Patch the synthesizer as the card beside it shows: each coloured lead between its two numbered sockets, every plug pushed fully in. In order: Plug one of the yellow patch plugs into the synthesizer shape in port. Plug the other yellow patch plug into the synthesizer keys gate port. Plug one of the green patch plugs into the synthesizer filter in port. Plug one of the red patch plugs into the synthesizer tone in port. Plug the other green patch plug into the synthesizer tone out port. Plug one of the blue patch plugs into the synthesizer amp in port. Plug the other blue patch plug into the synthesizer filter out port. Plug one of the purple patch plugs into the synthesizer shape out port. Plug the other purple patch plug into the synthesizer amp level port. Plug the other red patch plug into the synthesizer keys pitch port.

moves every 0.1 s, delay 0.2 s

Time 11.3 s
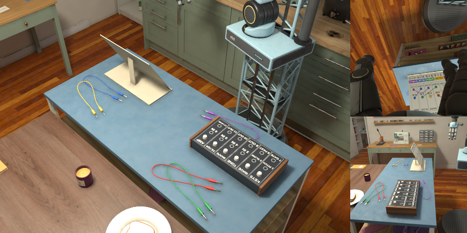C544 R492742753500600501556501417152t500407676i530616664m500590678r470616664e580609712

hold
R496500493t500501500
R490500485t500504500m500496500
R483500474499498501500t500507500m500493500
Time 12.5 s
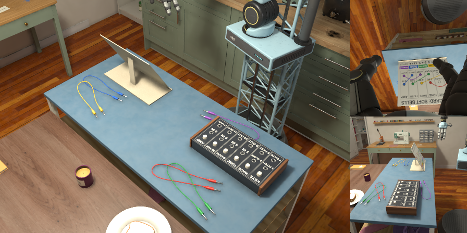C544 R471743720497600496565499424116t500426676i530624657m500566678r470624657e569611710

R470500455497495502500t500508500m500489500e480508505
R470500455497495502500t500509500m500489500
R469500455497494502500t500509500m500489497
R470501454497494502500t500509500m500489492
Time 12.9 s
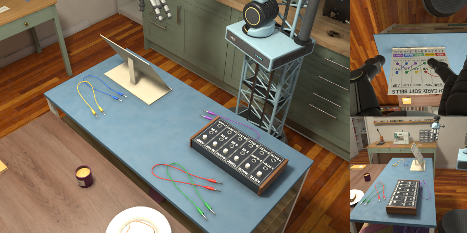C544 R458743701494600492571498429094t500435676i530624657m500552678r470624657e561614710

R469501454497495502500t500509500m500489487
R469501454497495502500t500509500m500490486
R469500454497495502500t500509499m500490490
R470500455497495502500t500510494m500496495
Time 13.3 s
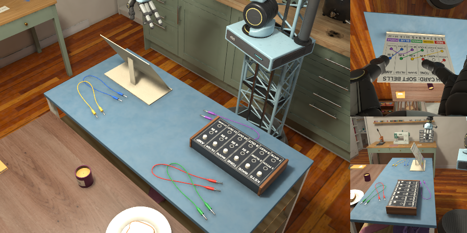C544 R446743681494599488576497435068t500445676i530624657m500536665r470624657e549619710

R470501455497495502500t500510490m500497499
R470501455497494502500t500511486m500496500
R470501454497494502500t500510487
R469500454497495502500t500510491
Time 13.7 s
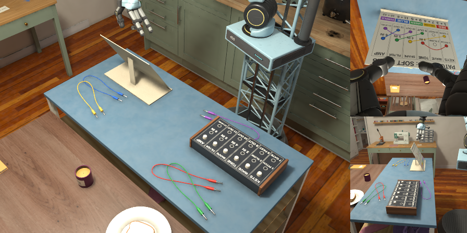C544 R432743660493598483582496442045t500461664i530624657m500530660r470624657e537626707

R469500454496495502500t500506498m500496498
R469501455496495502500t500506502i500496503m500484493r500496503
R470501455497495502500t500495500i500500499m500501500r500500499
R470501454497495502500t500498499
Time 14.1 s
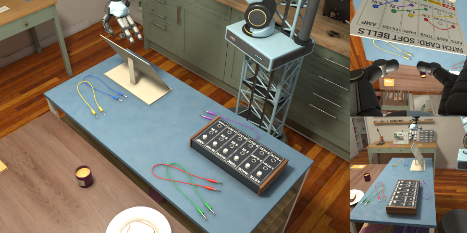C544 R421743643493597478585495448031t500469659i530623658m500523658r470623658e524634702

R470501454497495502500t500501499
R469502455497495502500i500501500r500501499
R469503455497495502500r500500501
R470509455496495502500i500500501
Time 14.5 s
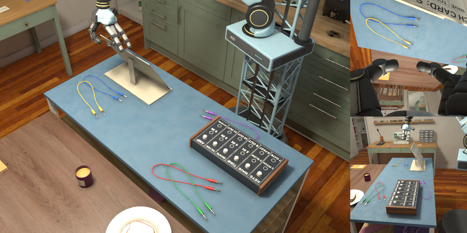C544 R407744621493596474589494455036t500469658i530625656m500528660r470624657e511645694

R472517457496495502500r500500501
R475528463497495501500
R479538468497495501500
R485546476496495502500i500501499r500501499
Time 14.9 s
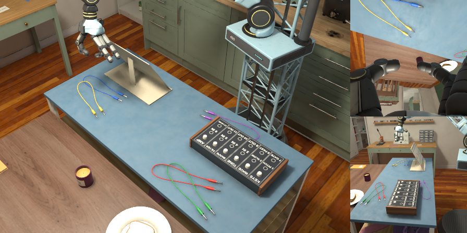C544 R397750606495595470592493462035t500469658i530624658m500528660r470624657e499660683

R489550484496495502500i500502498
R494553491496495501500
R497555494497495501500
R499556497497495501500
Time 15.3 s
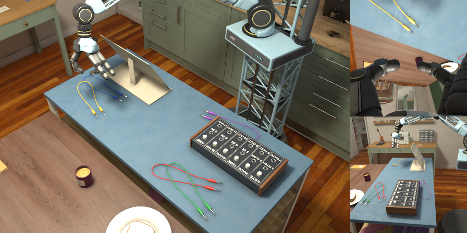C544 R392770598497594465595492469035t500469658i530623659m500528660r470623658e490675680

R500555499497495501500
R500555499496496501500
R500554499497496501500
R501546499498497500500
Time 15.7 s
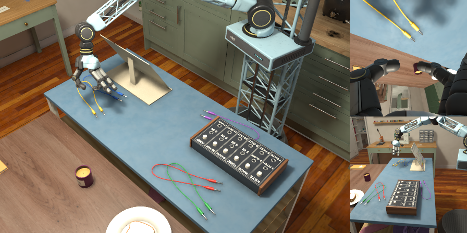C544 R392796596499592460597491477035t500469658i530623659m500528660r470623658e485689681

R501537499499498500500
R500525499
R500516500
R500507500
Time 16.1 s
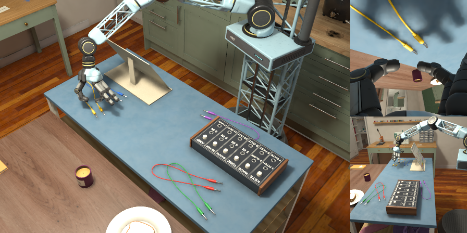C544 R392810596500591459598491480035t500469658i530623659m500528660r470623658e481700681

R500502500
hold
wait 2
R500506498499499500500
R500513496
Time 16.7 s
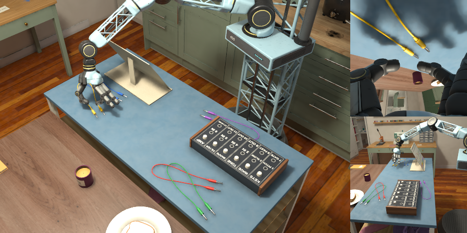C544 R392812596500591459598491480035t500469658i530623659m500528660r470623658e481701681

R499520495500499500500
R499520496
R500518497
R500515499
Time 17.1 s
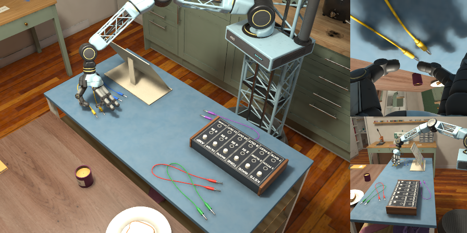C544 R392818594500591459598491481035t500469658i530623659m500528660r470623658e480707679

R499510500
R500506500
hold
hold
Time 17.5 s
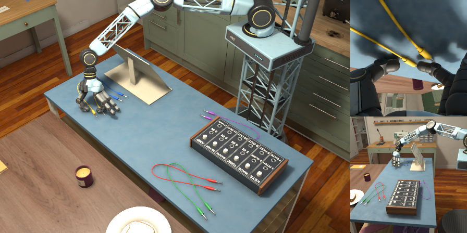C544 R391823594500591459598491481035t500469658i530623659m500528660r470623658e480710678

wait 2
Rt500502499i500502498m500499500
Rt500505500m500495501
hold
Rt500504500m500495500
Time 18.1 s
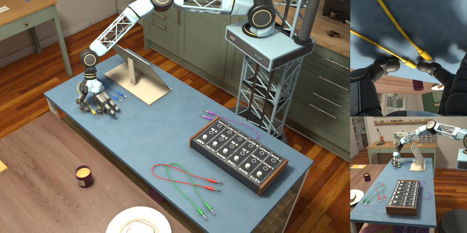C544 R392823594500591459598491481032t500471658i530622659m500527660r470623658e480710678

Rt500503500m500494500
Rt500503500m500495500
Rt500503500m500495500
Rt500504500m500495500
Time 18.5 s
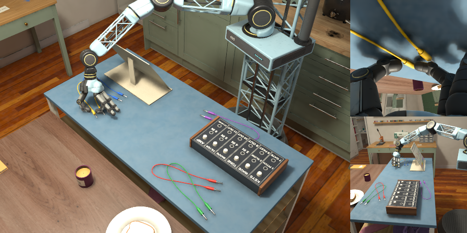C544 R392823594500591459598491481021t500475658i530622659m500520660r470623658e480710678

Rt500504500m500495500
Rt500504500m500495500
Rt500499499m500498499
Rt500508495i500501499m500486492r500499500
